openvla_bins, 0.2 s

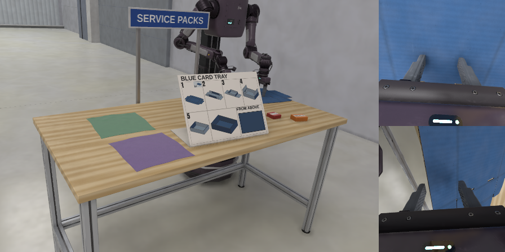R 267 -259 2089, 19 97 -18, 38 -24 -89, 60. L 482 -221 2036, -6 93 37, -42 -36 83, 60. Base. Camera 533, 7 -93 -37

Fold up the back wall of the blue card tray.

130 130 124 128 128 128 140 128 128 128 128 128 128 139 128 128 128
